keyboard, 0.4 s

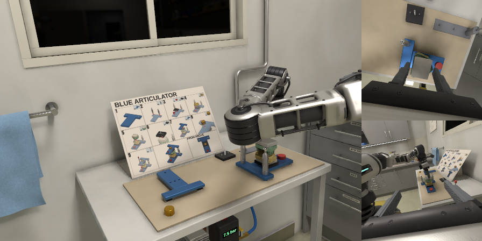R 633 205 1031, -91 15 -38, -39 -6 92, 110. L 271 342 927, -9 98 16, 88 0 48, 57. Base. Camera 474, -2 28 96, 100 8 0

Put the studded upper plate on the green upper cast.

L> a49 r13 w44 i4 q1 j2 z28
